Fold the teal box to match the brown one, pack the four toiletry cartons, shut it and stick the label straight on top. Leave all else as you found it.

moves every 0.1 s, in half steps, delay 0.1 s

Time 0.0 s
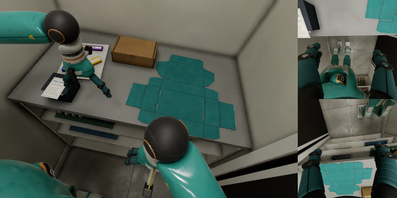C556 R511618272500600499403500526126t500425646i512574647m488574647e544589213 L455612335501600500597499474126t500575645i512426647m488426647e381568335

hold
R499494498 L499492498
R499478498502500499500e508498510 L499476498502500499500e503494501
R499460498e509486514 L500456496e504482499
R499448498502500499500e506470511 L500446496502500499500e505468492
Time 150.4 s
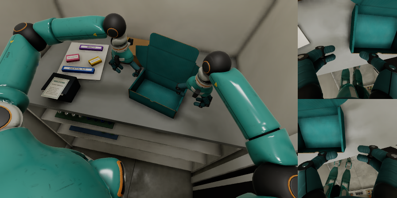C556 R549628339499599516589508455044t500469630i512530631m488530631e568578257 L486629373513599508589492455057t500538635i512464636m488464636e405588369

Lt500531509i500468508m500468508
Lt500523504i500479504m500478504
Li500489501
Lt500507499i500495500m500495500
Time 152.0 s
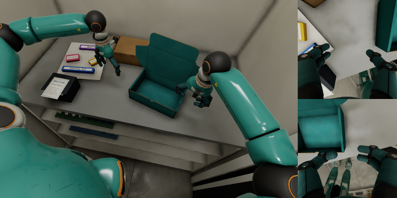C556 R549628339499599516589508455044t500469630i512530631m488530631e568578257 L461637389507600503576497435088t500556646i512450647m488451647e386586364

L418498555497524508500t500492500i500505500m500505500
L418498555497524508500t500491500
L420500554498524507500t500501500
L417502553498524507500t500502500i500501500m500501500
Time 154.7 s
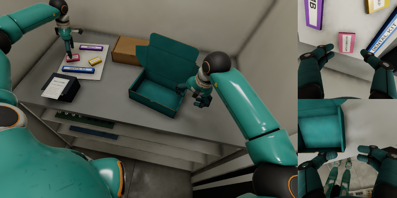C556 R549628339499599516589508455044t500469630i512530631m488530631e568578257 L402649427488599496528500404066t500542646i512459647m488459647e378588361

L498538501
L500524500
L500516500
L500514500
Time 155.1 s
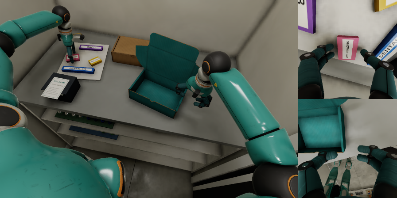C556 R549628339499599516589508455044t500469630i512530631m488530631e568578257 L401658428489599496528500404066t500542646i512459647m488459647e378592361

L500510500
hold
hold
hold
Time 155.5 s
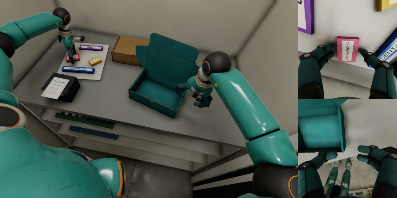C556 R549628339499599516589508455044t500469630i512530631m488530631e568578257 L401659428489599497528500404066t500542646i512459646m488459647e378592361

Lt500496500i500504501m500504500
Lt500495500i500505501m500505500
Lm500505500
Lt500495500i500505500m500505500
Lt500495500i500505500m500505500
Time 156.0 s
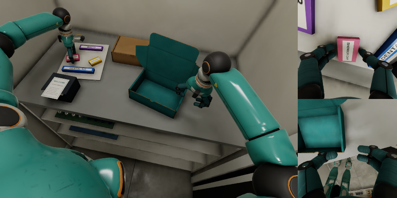C556 R549628339499599516589508455044t500469630i512530631m488530631e568578257 L401659428489599497528501404060t500538646i512460647m488463647e378592361

Lt500495500m500505500
Lt500495500i500501500m500505500
Lt500495500m500505500
Lt500499500m500501500
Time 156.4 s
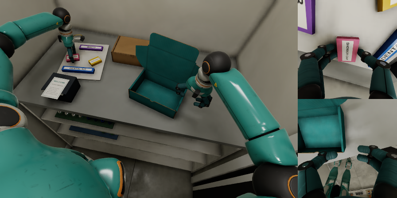C556 R549628339499599516589508455044t500469630i512530631m488530631e568578257 L401659428489599498528501404052t500533646i512460646m488468647e378592361

Lt500496499i500505500m500504499
Lt500492498i500509500m500507499
Lt500489497i500511499m500509498
Lm500509498
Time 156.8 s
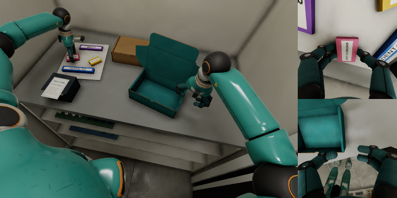C556 R549628339499599516589508455044t500469630i512530631m488530631e568578257 L401659428489599497528501404049t500531645i512460646m488468647e378592361

Lt500490498i500511499m500511498
L501502497t500490498i500507500m500513498
L499492498m500514497
L499476498
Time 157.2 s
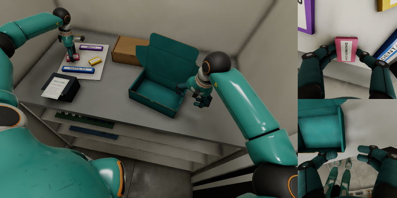C556 R549628339499599516589508455044t500469630i512530631m488530631e568578257 L401659428489599497528500404045t500529645i512466646m488468647e378592361

L502438499
L506408498500496500500
L526410484500478500500
L549428471500460500500
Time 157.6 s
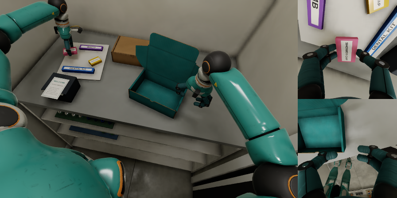C556 R549628339499599516589508455044t500469630i512530631m488530631e568578257 L402644427489599496531500405045t500529645i512467646m488468647e378587361

L567460462498448501500
L574488457498442501500e513492506
L579500455500438500500
L577500456500438500500
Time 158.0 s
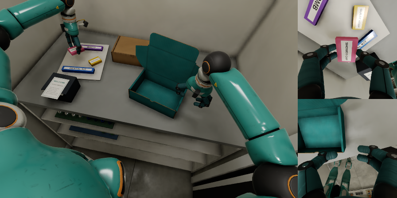C556 R549628339499599516589508455044t500469630i512530631m488530631e568578257 L417637418491599492566500425045t500529645i512467646m488468647e380584361

L577502456498438501500
L577500454500436500500
L577500454500438500500
L579500455500438500500
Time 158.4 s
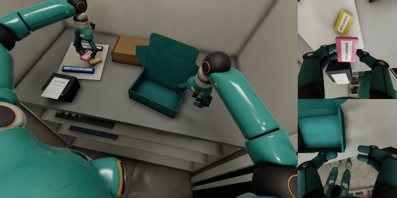C556 R549628339499599516589508455044t500469630i512530631m488530631e568578257 L435637408496599489593500464045t500529645i512467646m488468647e383585363

L577500456500438500500
L578500453500436500500
L577500454500436500500
L577500456500438500500
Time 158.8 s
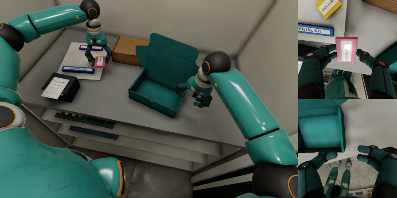C556 R549628339499599516589508455044t500469630i512530631m488530631e568578257 L452637398501599488599500510045t500529645i512467646m488468647e388587365

L579500455500436500500
L577500454500436500500
L577500454500438500500
L579500455500438500500
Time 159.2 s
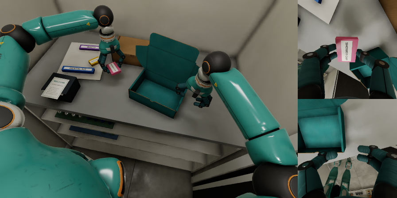C556 R549628339499599516589508455044t500469630i512530631m488530631e568578257 L470636388507599490584500555045t500529645i512467646m488468647e395589367

L583500453499440498500
L587500452499446498500
L594502455500460500500
L598502459500474500500
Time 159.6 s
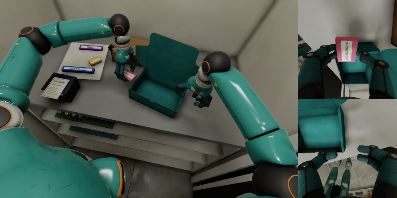C556 R549628339499599516589508455044t500469630i512530631m488530631e568578257 L492636376511599494552500586045t500529645i512467646m488468647e412592370

L601502462
L600500464500496500500
L600500464
L600500464
